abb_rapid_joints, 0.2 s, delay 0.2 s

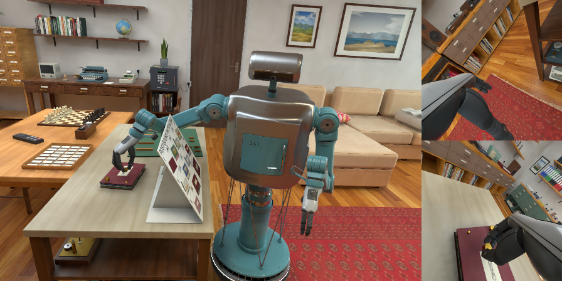R joints -8 58 38 121 43 -90 43, 416 -543 866, -1 0 -100, 78 -63 -1, 11, tips 15 32 124, 24 57 126, 7 58 125. L joints 6 11 -13 144 1 -108 17, 368 195 759, -17 0 -99, -99 0 17, 96, tips 15 12 123, 21 -106 124, 4 -106 125. Torso joints 198. Base. Camera 1287 37 1388, -91 -23 -36, -27 96 6
T_ROB_R: MoveAbsJ [-8.1,58.3,38.2,120.8,42.5,-89.6,42.9], vmax, fine, tool0;
T_ROB_R: g_MoveTo 10.9;
T_ROB_R: Set_thumb [15.1,31.5,124.3];
T_ROB_R: Set_index [23.8,57.1,125.8];
T_ROB_R: Set_middle [6.6,57.8,125.2];
T_ROB_L: MoveAbsJ [6.1,10.6,-13.0,144.0,1.2,-108.0,17.1], vmax, fine, tool0;
T_ROB_L: g_MoveTo 96.0;
T_ROB_L: Set_thumb [15.1,12.0,123.1];
T_ROB_L: Set_index [21.2,-105.7,124.2];
T_ROB_L: Set_middle [4.1,-106.2,125.3];
Set_torso [198.2];
Set_base [0.0,0.0,0.0];

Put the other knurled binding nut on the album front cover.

T_ROB_R: MoveAbsJ [-1.6,62.0,26.8,117.8,40.9,-86.7,48.4], vmax, fine, tool0;
T_ROB_R: g_MoveTo 0.0;
T_ROB_R: Set_thumb [16.1,45.1,120.3];
T_ROB_R: Set_index [22.2,49.9,123.4];
T_ROB_R: Set_middle [6.2,52.3,122.9];
T_ROB_L: MoveAbsJ [6.0,10.6,-12.9,143.9,1.3,-107.9,17.1], vmax, fine, tool0;
